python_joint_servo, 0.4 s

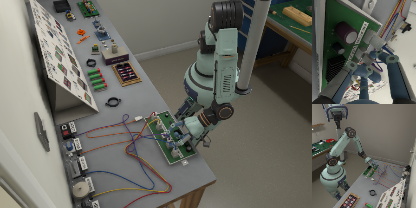R joints -62 35 125 80 -57 -21, 350 324 40, 80 -11 -59, 59 -7 81, 36, tips 0 29 102, 21 12 147, -22 13 148. Torso joints 261. Base. Camera 696 819 901, -32 -61 -73, -90 43 3
arm.servo_j([-1.085, 0.612, 2.190, 1.403, -0.997, -0.372])
arm.gripper.move(0.036)
arm.move_thumb(0.000, 0.029, 0.102)
arm.move_index(0.021, 0.012, 0.147)
arm.move_middle(-0.022, 0.013, 0.148)
torso.move(0.261)
base.move(0.000, 0.000, 0.000)

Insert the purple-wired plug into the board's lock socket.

arm.servo_j([-1.063, 0.565, 2.193, 1.432, -0.921, -0.438])
arm.gripper.move(0.038)
arm.move_thumb(0.000, 0.028, 0.102)
arm.move_index(0.022, 0.013, 0.147)
